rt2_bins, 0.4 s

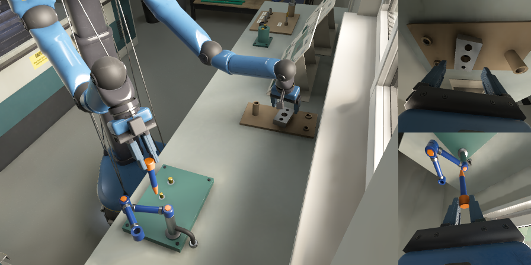R 769 -216 329, 49 -1 -87, 0 100 -1, 24. L 650 449 81, -12 32 -94, -94 -35 0, 82. Base. Camera 1277 -403 886, -61 41 -67, 60 79 -6

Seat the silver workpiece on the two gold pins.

0 128 128 128 128 128 128 255 127 128 122 128 128 128 32 128 128 128
